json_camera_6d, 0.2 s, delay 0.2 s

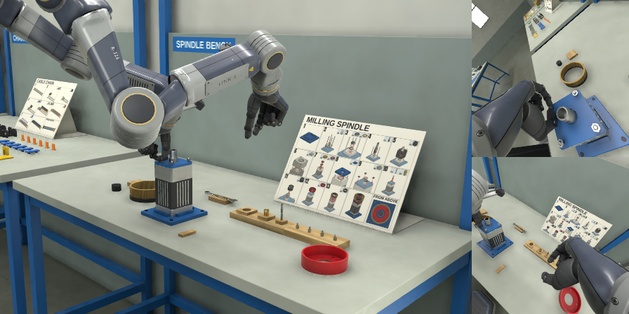R 39 -60 1303, -30 88 38, 49 -19 85, 12, tips 15 28 125, 15 66 125, 6 44 74, -10 40 66, -21 39 60. L -226 15 1602, -1 97 23, 74 16 -65, 0, tips 18 -37 105, 21 -56 108, 6 -43 70, -10 -40 62, -21 -40 56. Base. Camera 1382, 1 -98 -22
{"right": {"position": [0.039, -0.060, 1.303], "rotation": [-0.817, -0.443, 0.371, 0.491, -0.194, 0.849], "gripper": 0.012, "thumb": [0.015, 0.028, 0.125], "index": [0.015, 0.066, 0.125], "middle": [0.006, 0.044, 0.074], "ring": [-0.010, 0.040, 0.066], "little": [-0.021, 0.039, 0.060]}, "left": {"position": [-0.226, 0.015, 1.602], "rotation": [0.669, -0.162, 0.725, 0.743, 0.161, -0.650], "gripper": 0.000, "thumb": [0.018, -0.037, 0.105], "index": [0.021, -0.056, 0.108], "middle": [0.006, -0.043, 0.070], "ring": [-0.010, -0.040, 0.062], "little": [-0.021, -0.040, 0.056]}, "base": [0.000, 0.000, 0.000]}

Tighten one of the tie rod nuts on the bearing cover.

{"right": {"position": [0.039, -0.060, 1.303], "rotation": [-0.817, -0.442, 0.371, 0.491, -0.194, 0.849], "gripper": 0.011, "thumb": [0.015, 0.028, 0.125], "index": [0.015, 0.066, 0.125], "middle": [0.006, 0.044, 0.075], "ring": [-0.010, 0.040, 0.066], "little": [-0.021, 0.039, 0.059]}, "left": {"position": [-0.227, 0.014, 1.605], "rotation": [0.996, -0.011, 0.086, 0.086, 0.225, -0.971], "gripper": 0.000, "thumb": [0.018, -0.047, 0.099], "index": [0.021, -0.045, 0.101], "middle": [0.006, -0.043, 0.065], "ring": [-0.010, -0.041, 0.057], "little": [-0.021, -0.041, 0.053]}, "base": [0.000, 0.000, 0.000]}
